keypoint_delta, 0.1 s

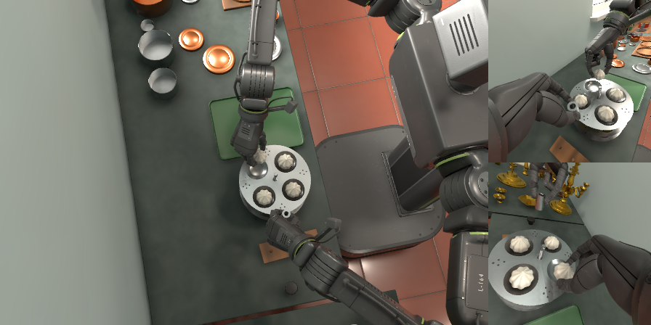R 32 1234 370, 23 97 -12, -48 1 -88, 16, tips 13 19 105, 13 58 105, 6 36 58, -9 35 51, -18 34 46. L 91 1196 223, 17 85 51, 95 0 -32, 5, tips 12 -27 105, 13 -53 105, 5 -37 58, -8 -34 51, -18 -34 46. Base. Camera 1402, 0 96 27, 100 0 0

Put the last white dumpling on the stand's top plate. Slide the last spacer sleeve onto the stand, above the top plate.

R496512482493500484507499510t501504499i500496499m500500500r500500500l500500500 L500500500495500502505500498t501495499i501505499m500500500r500500500l500500500 B500500500
